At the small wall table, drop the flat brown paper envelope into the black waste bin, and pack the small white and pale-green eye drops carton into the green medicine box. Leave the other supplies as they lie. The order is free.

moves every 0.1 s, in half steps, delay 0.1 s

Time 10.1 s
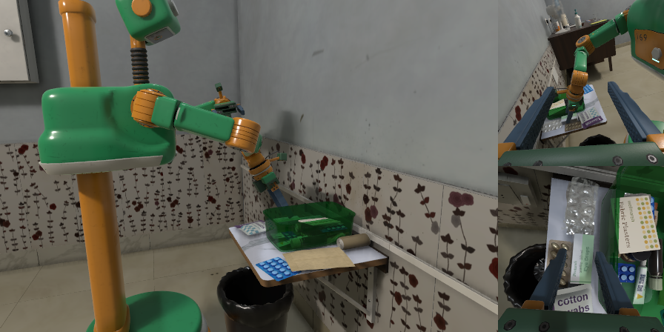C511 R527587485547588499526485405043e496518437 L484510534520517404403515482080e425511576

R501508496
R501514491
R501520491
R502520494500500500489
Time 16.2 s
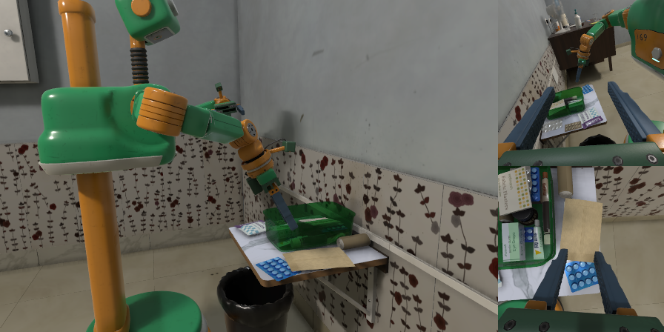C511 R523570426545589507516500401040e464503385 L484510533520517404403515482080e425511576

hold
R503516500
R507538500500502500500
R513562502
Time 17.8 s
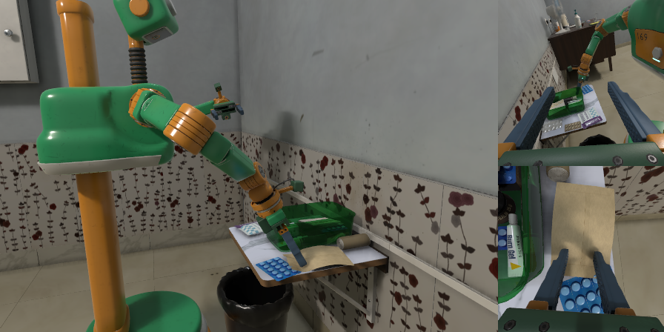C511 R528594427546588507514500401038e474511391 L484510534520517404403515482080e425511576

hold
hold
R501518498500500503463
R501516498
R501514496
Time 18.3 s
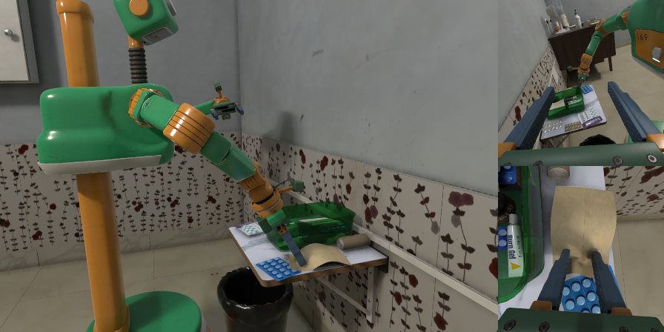C511 R528594427546588507514501401023e474511391 L484510534520517404403515482080e425511576

hold
R500512497
hold
hold
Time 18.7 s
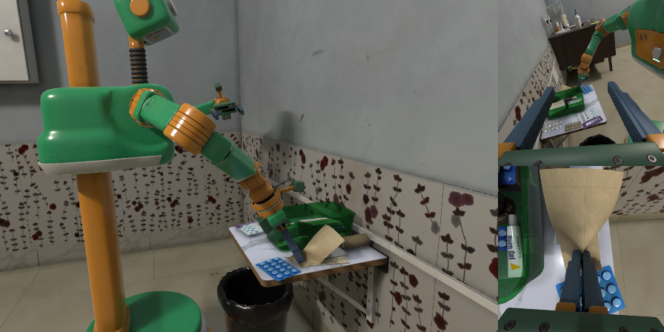C511 R528594427546588507514501401002e474511391 L484510534520517404403515482080e425511576

R500506497
R497496498
R495474496
R492450497
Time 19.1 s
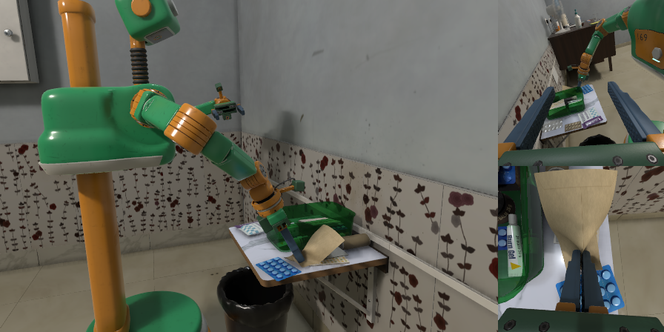C511 R528592427545589507514500401002e473510390 L485510533520517404403515482080e425511576

R487430498
R483420500
R486418499
R486422499499500502500
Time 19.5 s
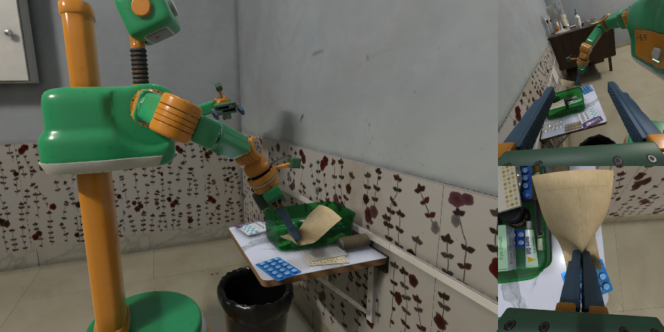C511 R526575427546589507514500401002e467504386 L484510533520517404403515482080e425511576

R488440499
R491460499
R496480499
hold
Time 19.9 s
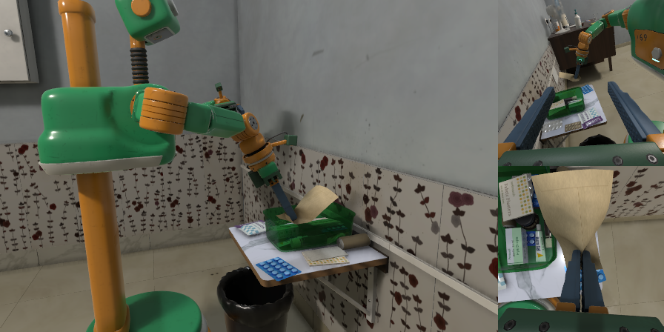C511 R524566426545589506514500401002e464502385 L484510533520517404403515482080e425511576

hold
R498500499
R499500502
R498498516
R496498536500498500500
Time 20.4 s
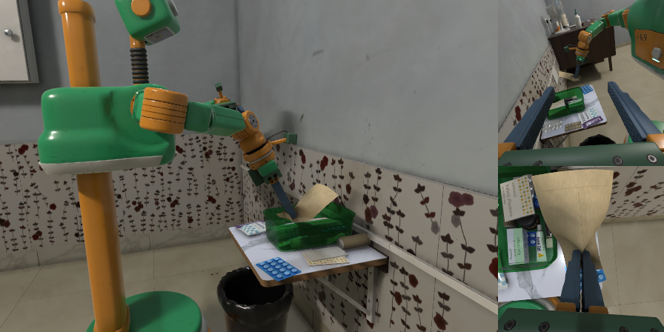C511 R524566428545589506514500401002e465503385 L484510533520517404403515482080e425511576

R491500563
R490500585501496498500
R488500598
R485500603501496498500
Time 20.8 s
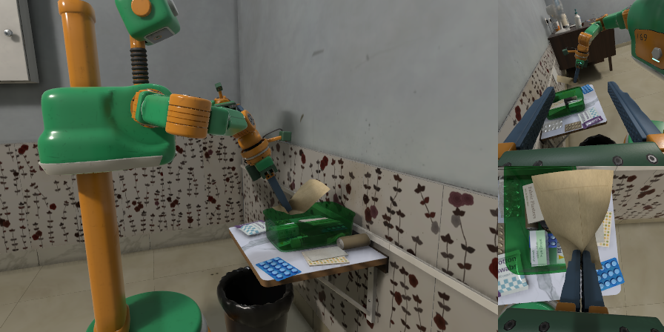C511 R522566442545589507515500401002e474505390 L484510533520517404403515482080e425511576

R478500605500496497500
R468500605501496498500e568518587
R455500599501496498500
R447500593501496498500
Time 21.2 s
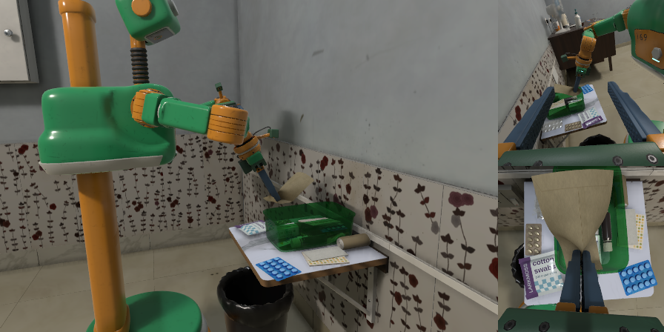C511 R515566467546588508517499402002e492511412 L485510533520517404403515482080e425511576

R439502587501496498500
R434502583503496500500e524508606
R434500581503496500500e517486609
R438502579500496500500e508476607
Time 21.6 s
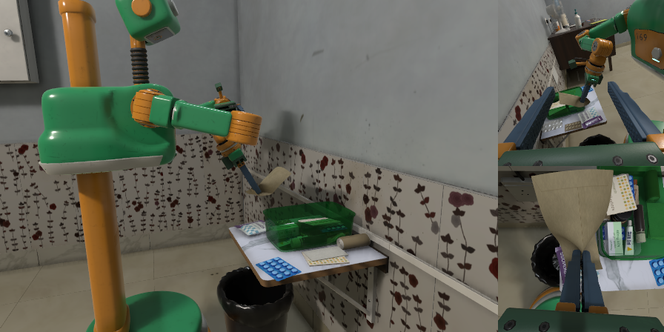C511 R501566485547588509520500402002e498512435 L484510533520517404403515482080e425511576

R444506578500496500500e492486606
R451514578502496501500e479504594
R458530578502496501500
R465546576503496500500
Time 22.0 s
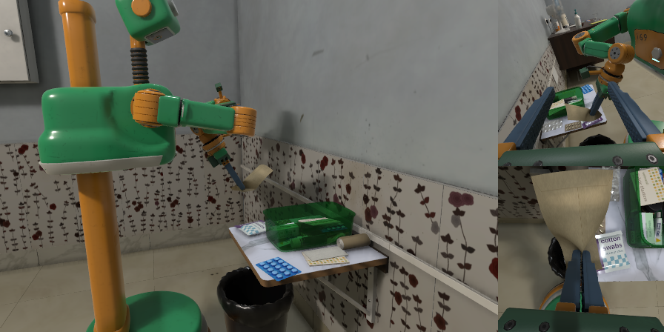C511 R490569502547588509521499402002e493513457 L484510534520517404403515482080e425511576

R475568558503496500500
R482588539
R490600520
R498606506
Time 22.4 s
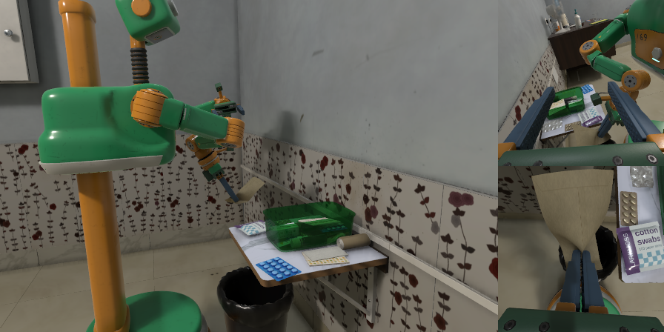C511 R486586512548587510523499403002e485522465 L484510534520517404403515482080e425511576

R501606498
R502606494
R501604488
R503600482
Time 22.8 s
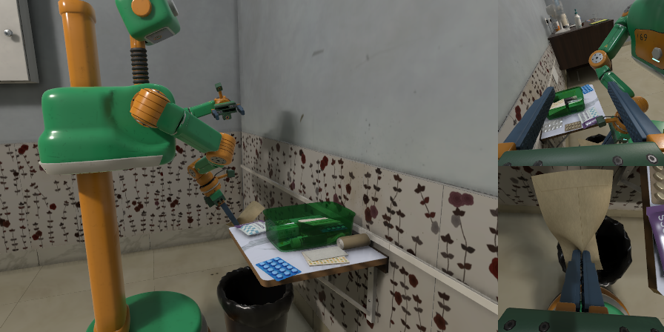C511 R486609511548587511523499403002e478532465 L484510534520517404403515482080e425511576

R504580481
R503556482
R499528487
hold
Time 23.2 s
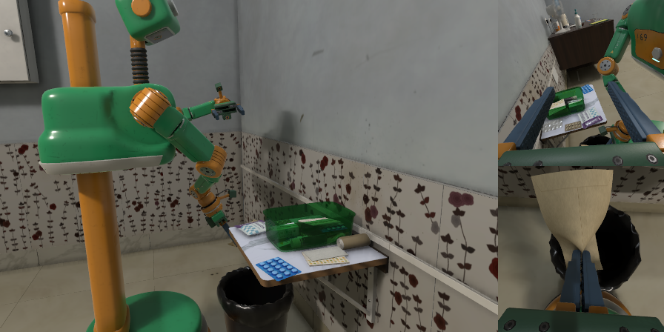C511 R486621508547587511523500403002e473538464 L484510534520517404403515482080e425511576

hold
R501500498
hold
hold
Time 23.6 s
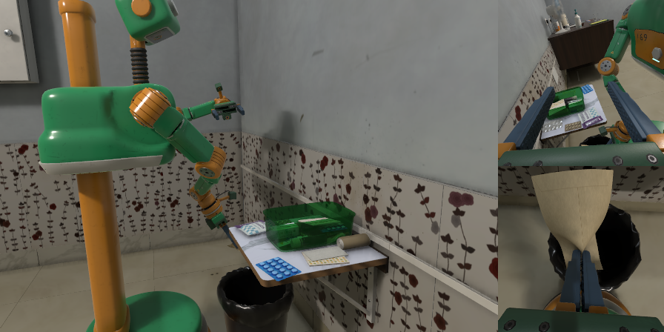C511 R486621508547587511523499403002e473538464 L484510534520517404403515482080e425511576

R500502497 L500502497
R500514497e503510502 L500514497e503516500
R498530499e503528502 L498530499e500532500
R500544500e500544500 L498544499e500544500
R500554500e494548501 L498552499e500548500
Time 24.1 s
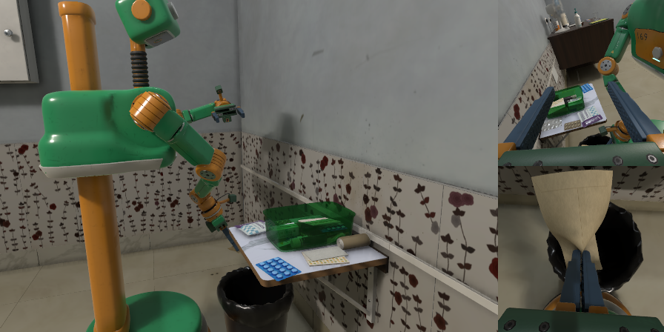C511 R486625508547587511524500403002e473541464 L484513534520517404403515482080e425514576

R498556499e492550501 L498556496e500550500
R498548499e498546499 L500548497e500546500
R498542499502500501500e501544498 L498542499e503544500
R501540498e503540500 L498540499e501544498
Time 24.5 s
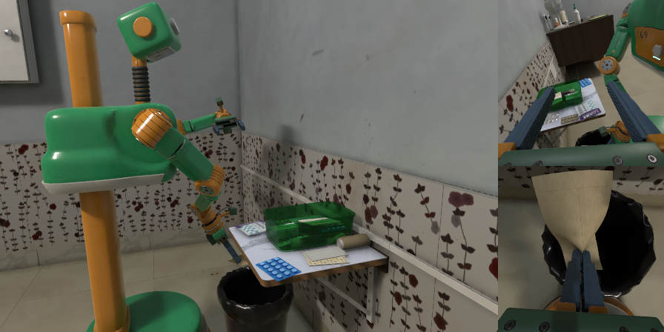C511 R486637508547587511523500403002e472554464 L485526534520517404403515482080e424527576

R501532498e507536500 L498530496e503540500
Re508524499 L498516496e503526500
R498502499
R498500499
